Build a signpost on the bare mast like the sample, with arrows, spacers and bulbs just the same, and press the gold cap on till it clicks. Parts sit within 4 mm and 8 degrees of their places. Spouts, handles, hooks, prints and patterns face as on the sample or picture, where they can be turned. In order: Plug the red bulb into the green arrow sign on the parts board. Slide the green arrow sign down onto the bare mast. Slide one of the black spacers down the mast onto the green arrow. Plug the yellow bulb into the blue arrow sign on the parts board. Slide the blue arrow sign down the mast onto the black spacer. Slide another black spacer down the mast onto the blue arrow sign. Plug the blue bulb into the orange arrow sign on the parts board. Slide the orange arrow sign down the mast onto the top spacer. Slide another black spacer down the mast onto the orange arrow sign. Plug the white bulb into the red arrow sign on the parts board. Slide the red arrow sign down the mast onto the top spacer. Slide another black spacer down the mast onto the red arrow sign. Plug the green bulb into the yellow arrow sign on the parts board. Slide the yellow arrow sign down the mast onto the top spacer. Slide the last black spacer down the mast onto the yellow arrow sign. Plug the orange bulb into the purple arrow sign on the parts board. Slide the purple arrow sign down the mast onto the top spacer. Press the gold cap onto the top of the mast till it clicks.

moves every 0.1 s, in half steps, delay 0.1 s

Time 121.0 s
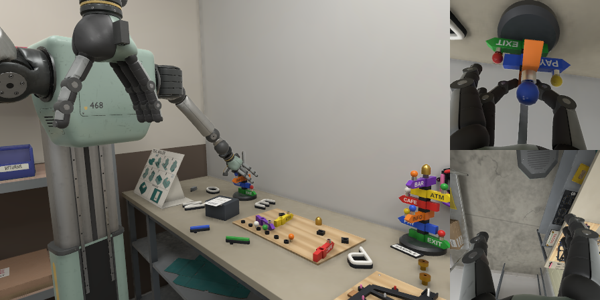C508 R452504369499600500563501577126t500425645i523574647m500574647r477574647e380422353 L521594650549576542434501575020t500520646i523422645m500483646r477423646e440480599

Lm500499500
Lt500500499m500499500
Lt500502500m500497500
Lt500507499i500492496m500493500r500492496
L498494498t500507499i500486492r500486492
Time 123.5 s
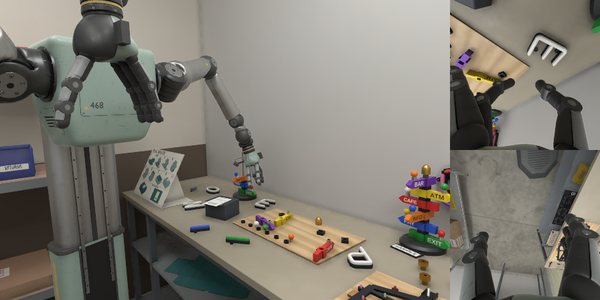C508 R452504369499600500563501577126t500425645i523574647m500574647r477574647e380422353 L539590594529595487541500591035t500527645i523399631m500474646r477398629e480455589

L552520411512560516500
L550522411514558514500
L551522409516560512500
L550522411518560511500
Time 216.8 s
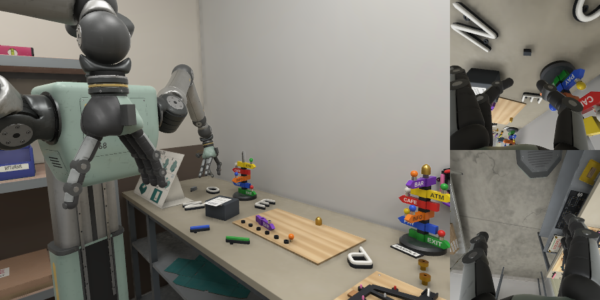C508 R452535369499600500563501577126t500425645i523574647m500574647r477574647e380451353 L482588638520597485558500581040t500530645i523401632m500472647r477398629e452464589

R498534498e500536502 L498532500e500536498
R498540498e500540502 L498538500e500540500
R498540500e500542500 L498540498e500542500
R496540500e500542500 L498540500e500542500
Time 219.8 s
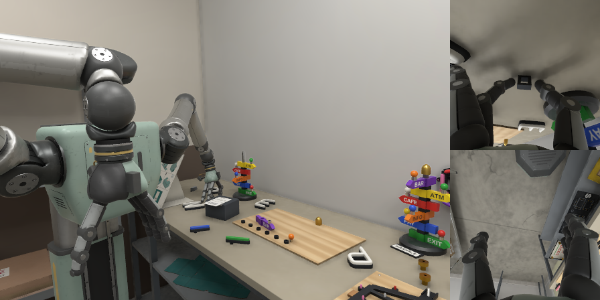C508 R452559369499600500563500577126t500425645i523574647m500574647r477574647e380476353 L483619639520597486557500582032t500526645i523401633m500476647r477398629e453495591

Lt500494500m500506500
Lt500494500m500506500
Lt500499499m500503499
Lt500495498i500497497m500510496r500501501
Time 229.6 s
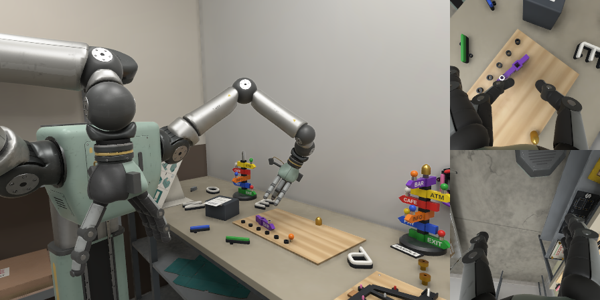C508 R452559369499600500563501577126t500425645i523574647m500574647r477574647e379476353 L547594542455587520539499592036t500528645i523398629m500474647r477398629e516486539

L509542388494488488500
L511540390494488486500
L513538400496490486500
L512532416496492490500
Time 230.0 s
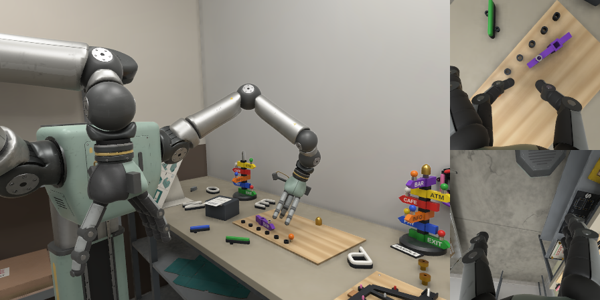C508 R452559369499600500563501577126t500425645i523574647m500574647r477574647e379476353 L550603517462592513530499595036t500528645i523398629m500474647r477398629e520492538

L508524438496494492500
L505514462
L501506480498498496500
L500502490
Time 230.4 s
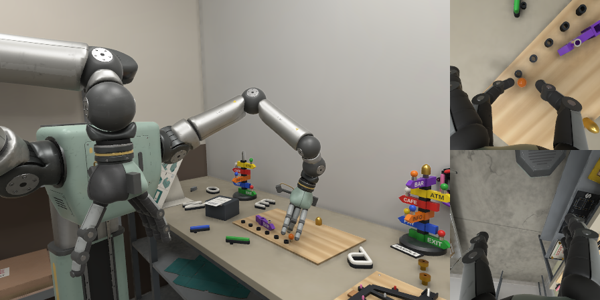C508 R452559369499600500563501577126t500425645i523574647m500574647r477574647e379476353 L552609503467594510526499597036t500528645i523398629m500474647r477398629e524496533

L498500496
L500500498
hold
hold
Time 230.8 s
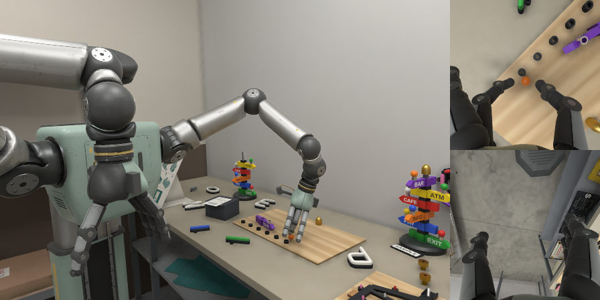C508 R452559369499600500563500577126t500425645i523574647m500574647r477574647e379476353 L553610502468594509525500597036t500528645i523398629m500474647r477398629e524496532

hold
hold
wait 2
L496506502
L498514504
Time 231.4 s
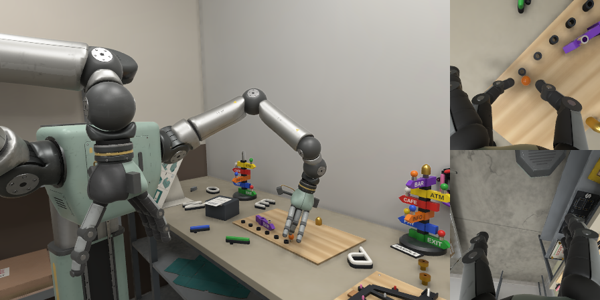C508 R452559369499600500563500577126t500425645i523574647m500574647r477574647e379476353 L553610501468594509525500597036t500528645i523398629m500474647r477398629e524496532

L498520504500498500500
L498522502
L498520502
L498514500
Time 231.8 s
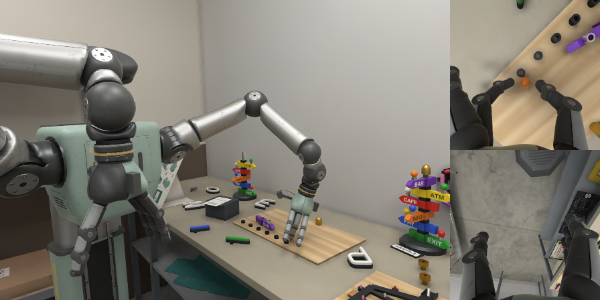C508 R452559369499600500563500577126t500425645i523574647m500574647r477574647e379476353 L553614502467594509524500597036t500528645i523398629m500474647r477398629e525499532

hold
L498500500
hold
hold
Lt500498500m500502500
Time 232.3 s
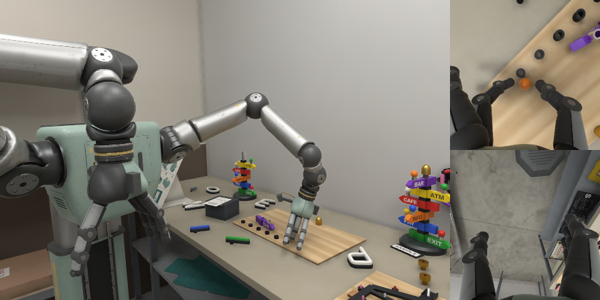C508 R452559369499600500563500577126t500425645i523574647m500574647r477574647e379476353 L553616502467594509524500597036t500528645i523398629m500474647r477398629e526500532

Lt500494500m500506500
hold
Lt500494500m500506500
Lt500494500m500506500
Lt500494500m500506500
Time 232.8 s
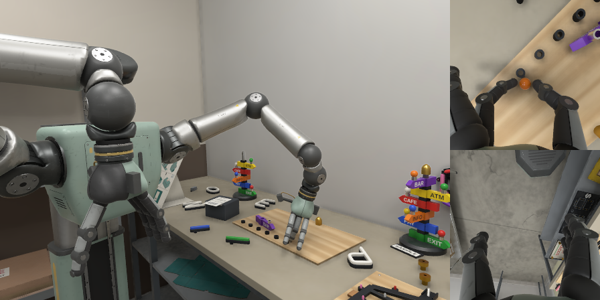C508 R452559369499600500563500577126t500425645i523574647m500574647r477574647e379476353 L553616502467594509524500597024t500522645i523398629m500480647r477398629e526500532

Lt500494500m500506500
Lt500499500m500501500
Lt500487495i500502502m500520491r500503502
Lt500476487i500504504m500537477r500506505
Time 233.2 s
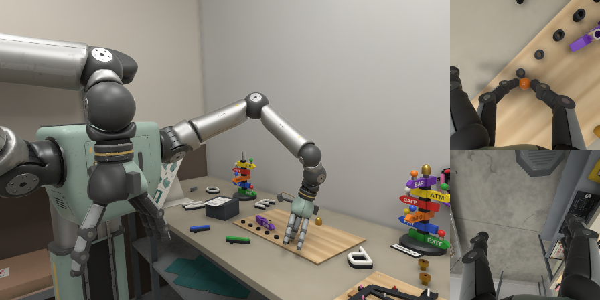C508 R452559369499600500563500577126t500425645i523574647m500574647r477574647e379476353 L553616502467594509524500597017t500518646i523398629m500483647r477398629e526500532

L496496500t500467480i500506505m500547466r500506505
L496484500498500502500i500506505m500545467r500506505
L498468500498502502500i500506505m500546467r500506505
L498454502500506500500i500507505r500507505
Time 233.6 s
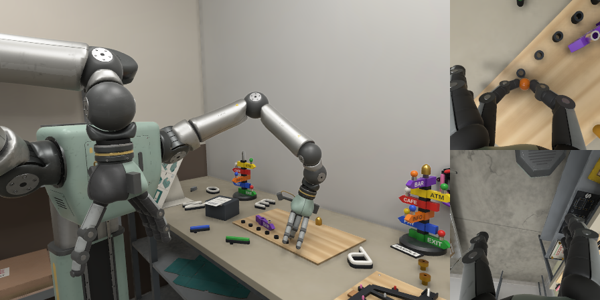C508 R452559369499600500563501577126t500425645i523574647m500574647r477574647e379476353 L553614502466594508524501597013t500516644i523404634m500485646r477405635e526499532

L498448506500510500500t500469482i500507505r500507504
L496458510500520502500i500507504r500507504
L495472520500530502500i500507504r500507504
L489482532500540502500i500507504r500507504
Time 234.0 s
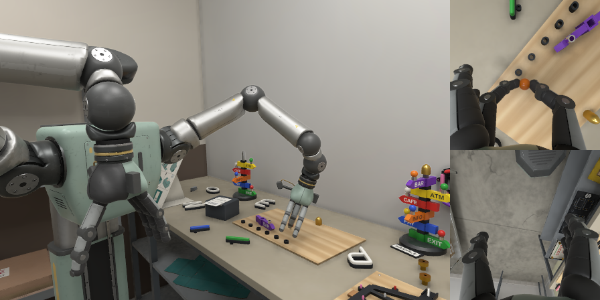C508 R451559369499600500563500577126t500425645i523574647m500574647r477574647e379476353 L553605504467594512536501593013t500516644i523412640m500485646r477413640e523493532

L479488547500548502500i500507504r500507504
L468490563500554502500e481476519
L456492573500556502500e477484543
L454500571500548502500
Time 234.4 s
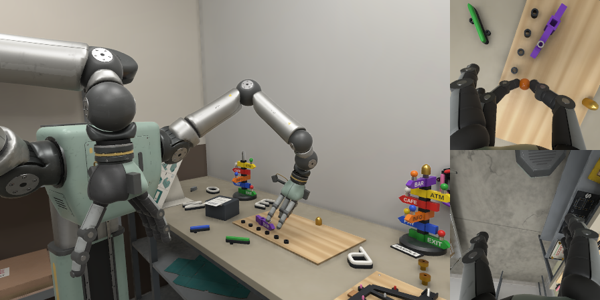C508 R452559369499600500563500577126t500425645i523574647m500574647r477574647e379476353 L548603516472593522568502574013t500516644i523419644m500485646r477420645e519488533

L458506561500538502500
L471508541500526502500
L483506520500516502500
L490502510500508500500
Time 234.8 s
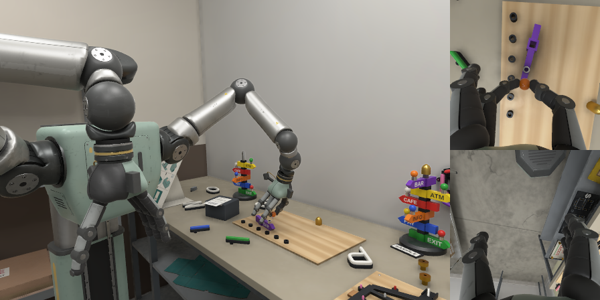C508 R451559369499600500563500577126t500425645i523574647m500574647r477574647e379476353 L541605527478593528584504554013t500516644i523420644m500485646r477421645e514486543

L492500506500504500500
L494500504
hold
L498498502498500500500
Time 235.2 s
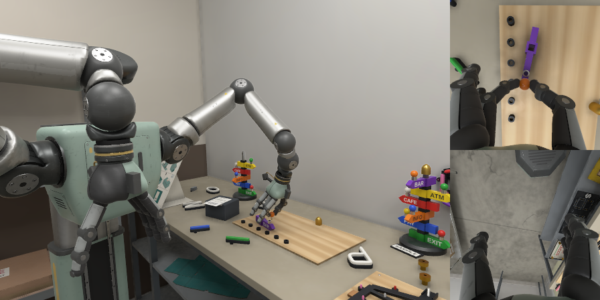C508 R452559369499600500563500577126t500425645i523574647m500574647r477574647e380476353 L540605528478593529586504551013t500516644i523420644m500485646r477421645e514485544

hold
hold
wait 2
L494500506
L490502512
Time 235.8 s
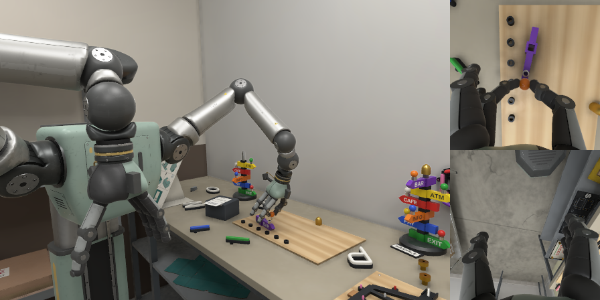C508 R452559369499600500563500577126t500425645i523574647m500574647r477574647e379476353 L540605528478594528586505551013t500516644i523420644m500485646r477421645e513485545

L488502514
L490502512
L492504508
L494506504
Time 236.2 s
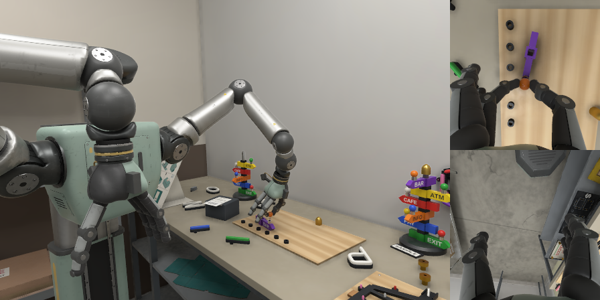C508 R452559369499600500563500577126t500425645i523574647m500574647r477574647e379476353 L538606531478594528586505551013t500516644i523420644m500485646r477421645e512486547

L496510502
L498514502
L498510500
hold
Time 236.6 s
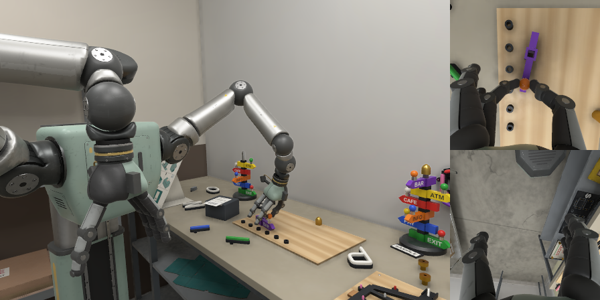C508 R452559369499600500563500577126t500425645i523574647m500574647r477574647e379476353 L538609532478594528586505551013t500516644i523420644m500485646r477421645e513487547

hold
L496504500
L496506500
L496506500
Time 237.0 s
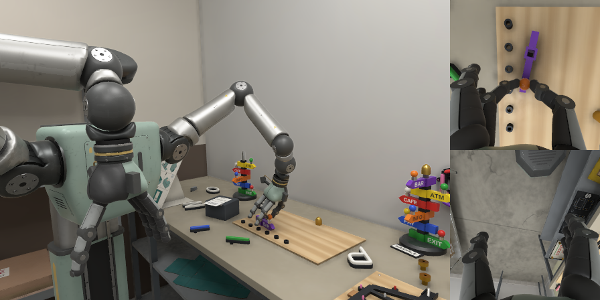C508 R451559369499600500563500577126t500425645i523574647m500574647r477574647e380476353 L538609532478594528586504551013t500516644i523420644m500485646r477421645e514488547

L496506502
hold
hold
hold
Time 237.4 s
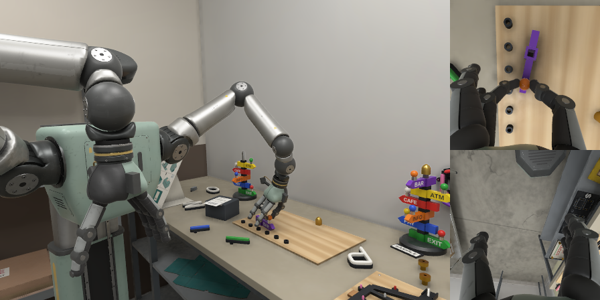C508 R451559369499600500563500577126t500425645i523574647m500574647r477574647e380476353 L538610532478594528586504551013t500515644i523420644m500485646r477421645e514488547

L498504500
hold
hold
L496502500t500476488i500501500m500537478
L496498500t500491497m500514495
